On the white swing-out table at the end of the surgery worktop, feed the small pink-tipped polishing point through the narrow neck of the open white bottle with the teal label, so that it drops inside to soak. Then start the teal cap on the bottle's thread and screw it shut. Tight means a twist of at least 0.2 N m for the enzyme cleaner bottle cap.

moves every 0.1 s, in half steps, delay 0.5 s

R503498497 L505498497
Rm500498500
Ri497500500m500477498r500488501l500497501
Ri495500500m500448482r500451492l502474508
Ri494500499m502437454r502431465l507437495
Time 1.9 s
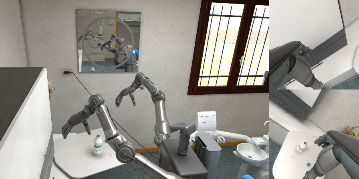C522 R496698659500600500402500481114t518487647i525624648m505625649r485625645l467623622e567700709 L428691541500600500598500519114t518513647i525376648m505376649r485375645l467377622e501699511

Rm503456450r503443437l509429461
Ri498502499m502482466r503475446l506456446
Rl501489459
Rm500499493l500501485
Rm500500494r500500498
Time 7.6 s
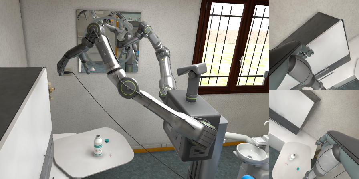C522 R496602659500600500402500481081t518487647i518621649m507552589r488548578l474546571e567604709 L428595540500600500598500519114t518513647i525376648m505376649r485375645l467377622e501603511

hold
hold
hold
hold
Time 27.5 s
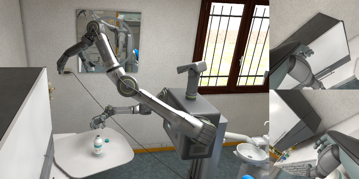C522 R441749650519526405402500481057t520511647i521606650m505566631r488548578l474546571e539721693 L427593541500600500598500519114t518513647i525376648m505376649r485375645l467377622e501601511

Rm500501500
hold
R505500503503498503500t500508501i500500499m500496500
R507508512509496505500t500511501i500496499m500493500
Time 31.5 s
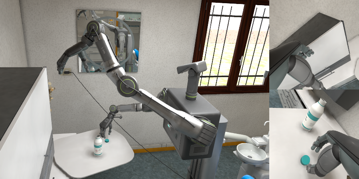C522 R454797696500600500437500422050t518522648i528589649m507590649r488548579l474546571e544718698 L427593541500600500598500519114t518513647i525376648m505376649r485375645l467377622e501601511

R502518499
hold
R502500499
hold
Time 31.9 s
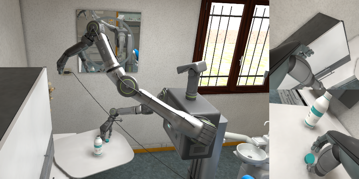C522 R454804695500600499437500422047t518524648i528588649m507589649r488548579l475546571e542721694 L427593541500600500598500519114t518513647i525376648m505376649r485375645l467377622e501601511

hold
Rt500503500i500497500m500496500
Rt500505500i500495500m500495500
Ri500495500m500495500
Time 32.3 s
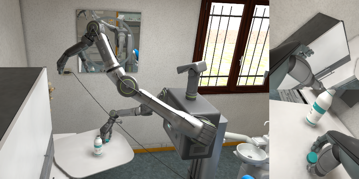C522 R454808695500600499437500422048t518523648i528588649m507588649r488548579l474547571e541723692 L427593541500600500598500519114t518513647i525376648m505376649r485375645l467377622e501601511

Rt500504500i500495500m500495500
Rt500504500i500495500m500495500
Rt500504500i500495500m500495500
Rt500501500i500495500m500495500
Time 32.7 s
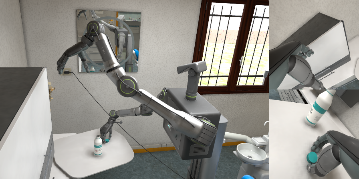C522 R454808695500600500437500422046t518523648i528587649m507588649r488548579l474547571e541723692 L427593541500600500598500519114t518513647i525376648m505376649r485375645l467377622e501601511

Rt500501500i500499500m500499500
Rt501508498i499498499m500497498r500500498l501500499
Rt501515496i499496498m500495497r500500496l501500497
Rt501518496i499493498m500493497
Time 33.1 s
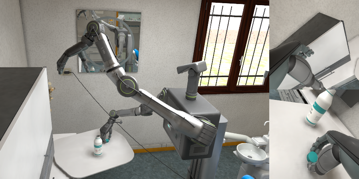C522 R454808695500600500437500422034t518529648i528581649m507581649r488548579l474547571e541723692 L427593541500600500598500519114t518513647i525376648m505376649r485375645l467377622e501601511

Rt501515496r500500496l501500497
R503484497i499492498m500492497r500500497l501501497
R503462497500498500500r500500497l501501497
R498436491500490500500r500500497l500500497
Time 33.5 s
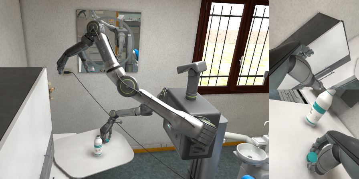C522 R454808695500600500437500422032t518529648i528578649m507579649r488548578l474547571e541723692 L427593541500600500598500519114t518513647i525376648m505376649r485375645l467377622e501601511

R491416479500478500500r500501497l500500497
R483402464498466499500t501515497r500501497
R474394451499456498500r500501497l500501498
R469392440499452498500
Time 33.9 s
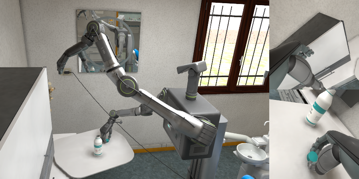C522 R454808695500600500437500422029t518531647i528578649m508579649r488548574l475547567e541723692 L427593541500600500598500519114t518513647i525376648m505376649r485375645l467377622e501601511

R464392432499450498500r499501498l500501498
R462392426497448497500
R461394421496448499500
R460396417498448499500r500502499l500501500
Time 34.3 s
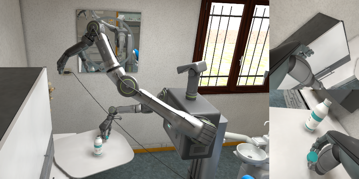C522 R453797693500600500445500417029t518531647i528578649m508579649r489548570l475548563e541719696 L428593541500600500598500519114t518513647i525376648m505376649r485375645l467377622e501601511

R461400413498448499500
R461408407498448499500
R463418399500450500500
R465434391500450500500
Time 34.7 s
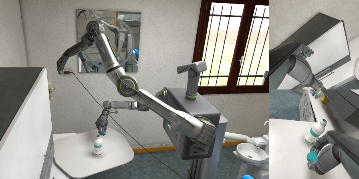C522 R447780683501600499470500405030t518531648i528578649m508579649r488549567l474549561e532714696 L427593540500600500598500519114t518513647i525376648m505376649r485375645l467377622e501601511

R467452385501452502500
R473470393501456502500
R480482412501464502500
R488490439502476501500
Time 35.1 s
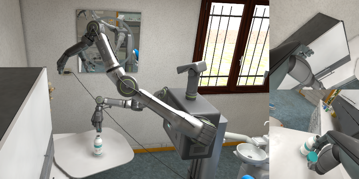C522 R441764669501600499499499400030t518531648i528578649m508579649r488551566l474550561e519711690 L427593541500600500598500519114t518513647i525376648m505376649r485375645l467377622e501601511

R495494465
hold
hold
hold
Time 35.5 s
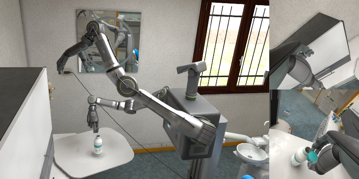C522 R435756652500600499526499403030t518531648i528578649m508579649r488551566l474550561e506712677 L427593540500600500598500519114t518513647i525376648m505376649r485375645l467377622e501601511

hold
hold
hold
hold
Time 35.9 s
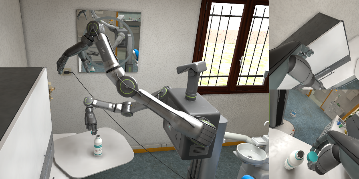C522 R433755644500600500536500407029t518531648i528578649m508579649r488551566l474550561e501713671 L427593540500600500598500519114t518513647i525376648m505376649r485375645l467377622e501601511

R505498497
hold
hold
hold
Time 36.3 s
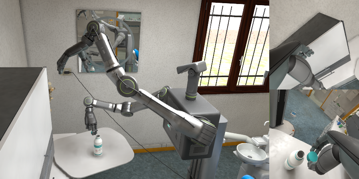C522 R433755644500600500536500407029t518531648i528578649m508579649r488551566l474550561e501713670 L427593541500600500598500519114t518513647i525376648m505376649r485375645l467377622e501601511

hold
R509500505492500500500
R517504513484500498500
R526508526474500495500
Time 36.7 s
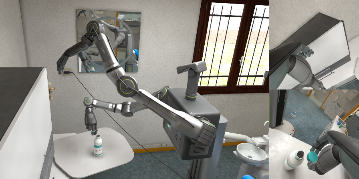C522 R433755644500600500536500407029t518531648i528578649m508579649r488551566l474550561e501713670 L427593540500600500598500519114t518513647i525376648m505376649r485375645l467377622e501601511

R532512534467500493500
R533512538462500494500
R532514534462500494500
R526518517472500495500
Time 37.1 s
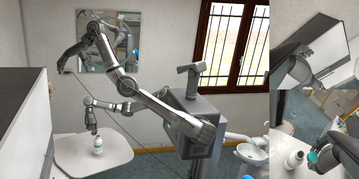C522 R433755644500600499536499407029t518531648i528578649m508579649r488551566l474550561e501713671 L427593540500600500598500519114t518513647i525376648m505376649r485375645l467377622e501601511

R521520499482500497500
R514516487
R510508484498500499500
R509500484502500501500m499493498
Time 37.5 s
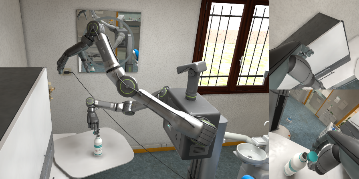C522 R437757648504598483536482408030t518531648i528578649m508579649r488551566l474550561e504712675 L427593541500600500598500519114t518513647i525376648m505376649r485375645l467377622e501601511

R506498485506500502500
R506498485514500504500
R506498485524500504500
R506498485529500506500
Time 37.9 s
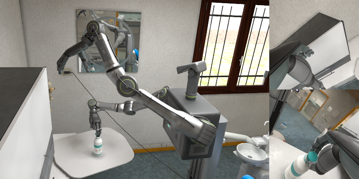C522 R441760649506595470535470411030t518531648i528578649m508579649r488551566l474550561e506713676 L427593541500600500598500519114t518513647i525376648m505376649r485375645l467377622e501601511

R506500487533500507500
R505502489531500506500
R505504491529500506500
R503506495522500504500
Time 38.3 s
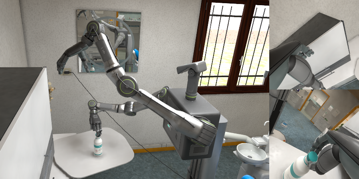C522 R441761647505596472535472411029t518531648i528578649m507579649r488551566l474550561e507715676 L427593541500600500598500519114t518513647i525376648m505376649r485375645l467377622e501601511

R502506499
R502504501506500502500
hold
hold
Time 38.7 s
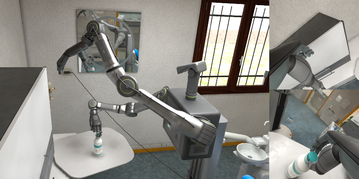C522 R442762646502599490536490407029t518531648i528578649m507579649r488551566l474550561e509717676 L427593540500600500598500519114t518513647i525376648m505376649r485375645l467377622e501601511

hold
R503498497500504500500t501518495i499491497m500492497
R503504497500522500500t502528491i498486496m500487495
R505508497502544501500t502529490
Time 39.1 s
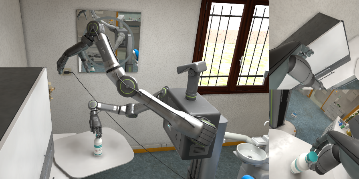C522 R442763647500600499536499407029t518531648i528578649m507579649r488551566l474550561e510719675 L427593540500600500598500519114t518513647i525376648m505376649r485375645l467377622e501601511

R504512499502564501500t503529490i498485496m500486495
R506512500500574500500m500485495
R506514500499580502500
R504514501499582502500
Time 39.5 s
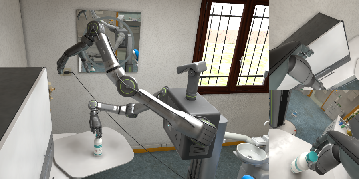C522 R441763647500600499536499407029t518531648i528578649m507579649r488551566l474550561e510719675 L427593541500600500598500519114t518513647i525376648m505376649r485375645l467377622e501601511

R504512501499582502500
R504512501500580500500
R504512499500580500500
R504512499500580500500t505530490i497486496m499486495
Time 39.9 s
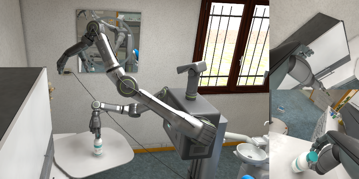C522 R442764646500600500502500400028t517532647i529577649m508578649r488551566l474550561e520721682 L428593540500600500598500519114t518513647i525376648m505376649r485375645l467377622e501601511

R506512500500580500500
R506514500500580500500
R504512499500580500500
R504512499500580500500
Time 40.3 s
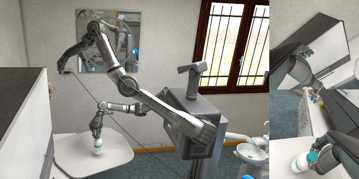C522 R442765646500600500463500407028t516532647i529577649m508578649r488551566l474550561e529721687 L428593540500600500598500519114t518513647i525376648m505376649r485375645l467377622e501601511

R504512499502580501500
R504514499502582501500
R504512499502582501500t506530490
R504512499501582498500t504530491m500485495
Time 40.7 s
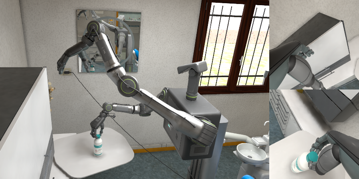C522 R442765646500600500426500432028t516532647i529577649m507578648r488551566l474550561e538724690 L428593540500600500598500519114t518513647i525376648m505376649r485375645l467377622e501601512

R504514499501580498500
R504514499501580498500
R504514499502582499500
R504512499502582499500
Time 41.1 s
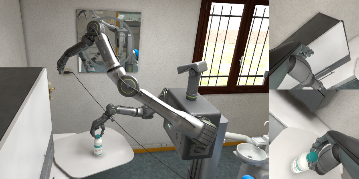C522 R442765646500600499404500471028t516532647i529577649m507578648r488551566l474550561e543729687 L428593540500600500598500519114t518513647i525376648m505376649r485375645l467377622e501601512

R505512497501582498500
R505514497501582496500
R503514497501576496500
R503512497501568496500
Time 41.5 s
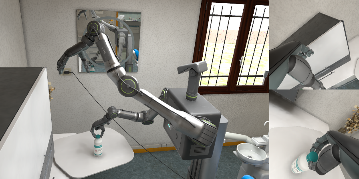C522 R441765646499600499402499520028t515532647i529576649m508578649r488551566l474550561e541739675 L428593540500600500598500519114t518513647i525376648m505376649r485375645l467377622e501601512

R505512497501552496500
hold
R505512497501516496500
hold
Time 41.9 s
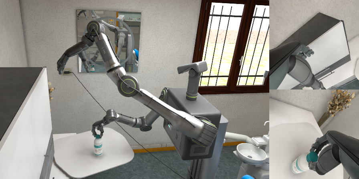C522 R441765646498600499418499557028t515532647i529576649m508578649r488551566l474550561e537744664 L428593540500600500598500519114t518513647i525376648m505376649r485375645l467377622e501601512

hold
hold
hold
Rt506531490i497486496m499484495
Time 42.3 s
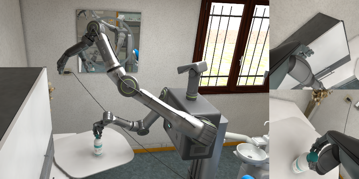C522 R441765646499600499439500579028t515532648i529576649m508578649r488551566l474550561e532746654 L428593540500600500598500519114t518513647i525376648m505376649r485375645l467377622e501601512

hold
hold
hold
hold
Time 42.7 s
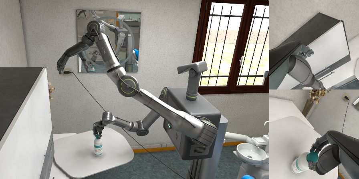C522 R441765646499600500441500581028t515531648i529576649m508578649r488551566l474550561e531746653 L428593540500600500598500519114t518513647i525376648m505376649r485375645l467377622e501601512

hold
hold
hold
Rt505531490i498486496
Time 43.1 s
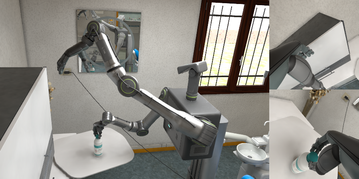C522 R441765646499600500441500581028t515531648i528576649m507578649r488551566l474550561e531746653 L428593540500600500598500519114t518513647i525376648m505376649r485375645l467377622e501601512

R504510499t504521495i499492498m500491497r500499502l501499502
R504506499t503505499i500502500m500501499r500499504l502496505
R504504499500500500500t502496500i500508500m500506500r500499507l501497508
R504502499t502495500i500508500m500507500r500499506l500499507
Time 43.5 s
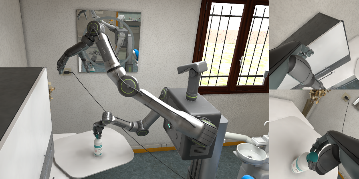C522 R441765646499600500441500581028t515531648i528576649m507578649r488551566l474550561e531746653 L428593540500600500598500519114t518513647i525376648m505376649r485375645l467377622e501601512

R504496499i500507501m500506501r500499503l500500504
R503482497i500502500m500502500r500500502l500500502
R503472497r500500502
R503464497t500501500i500499500m500499500r500500502l500500501
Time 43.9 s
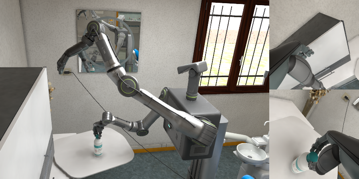C522 R441765646500600500442500581029t516531648i528577649m507579649r488550569l475548563e531746653 L428593540500600500598500519114t518513647i525376648m505376649r485375645l467377622e501601512

R502464499501496498500t500501500r500500502
R502474499501480498500r500499502
R502484501500458500500
R502494499500428500500
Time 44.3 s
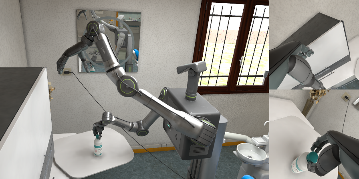C522 R441765646500600500442500581042t518526648i528586649m507586649r488549575l474546570e531746653 L427593541500600500598500519114t518513647i525376648m505376649r485375645l467377622e501601512

R504496501500404500500
R504498499500386500500
R504496499498378501500
R505496497496380501500
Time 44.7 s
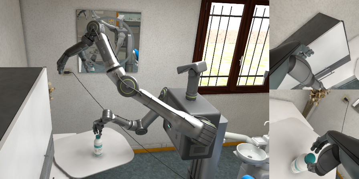C522 R441760646500600500439500579040t518527648i528585649m507585649r488549577l474546571e529744655 L427593540500600500598500519114t518513647i525376648m505376649r485375645l467377622e501601511

R505496497496386501500
R504496499496394501500
R502494499495400503500
R502494501495406503500
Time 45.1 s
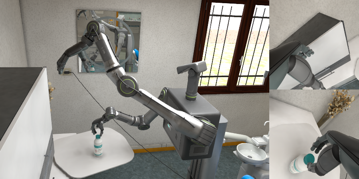C522 R441759646501600501410500543040t518527648i528585649m507585649r488548578l474546571e536740669 L427593541500600500598500519114t518513647i525376648m505376649r485375645l467377622e501601512

R502494501495408503500
R502496501498408501500
R500496500498408501500
R501496498498406501500
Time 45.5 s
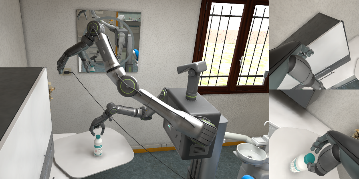C522 R442760646501600502402502479040t518527648i528585649m507585649r488548578l474546571e540728687 L427593541500600500598500519114t518513647i525376648m505376649r485375645l467377622e501601511

R501496498498402499500
R503496497498396499500
R501494496498390499500
R503494497498392499500
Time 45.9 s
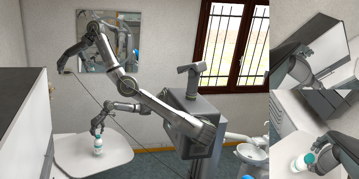C522 R442760646500600501426501432040t518527648i528585649m507585649r488548578l474546571e537721692 L427593541500600500598500519114t518513647i525376648m505376649r485375645l467377622e501601511

R501494496501402498500
R503494495501426498500
R503496495501454498500
hold
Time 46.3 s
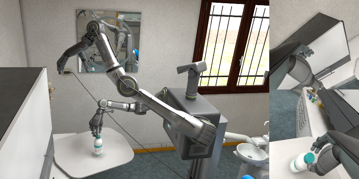C522 R441760646500600501472501404040t518527648i528585649m507585649r488548578l474546571e526719688 L427593541500600500598500519114t518513647i525376648m505376649r485375645l467377622e501601511

hold
hold
R502496499
hold
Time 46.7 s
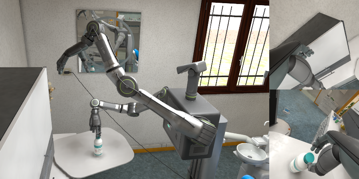C522 R441759646499600500527500404040t518527648i528585649m507585649r488548578l474546571e512718678 L427593540500600500598500519114t518513647i525376648m505376649r485375645l467377622e501601511

hold
hold
hold
hold
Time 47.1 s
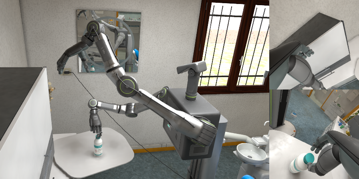C522 R441759646500600500536500407040t518527648i528585649m507585649r488548578l474546571e509718676 L427593541500600500598500519114t518513647i525376648m505376649r485375645l467377622e501601511

hold
hold
hold
hold
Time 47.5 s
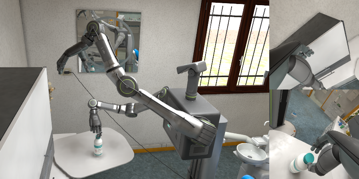C522 R441759646500600500536500407040t518527648i528585649m507585649r488548578l474546571e509718675 L427593540500600500598500519114t518513647i525376648m505376649r485375645l467377622e501601511

hold
hold
hold
hold
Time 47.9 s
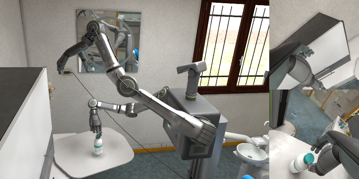C522 R441759646500600500536500407040t518527648i528585649m507585649r488548578l474546571e509718675 L427593541500600500598500519114t518513647i525376648m505376649r485375645l467377622e501601511

hold
hold
hold
hold
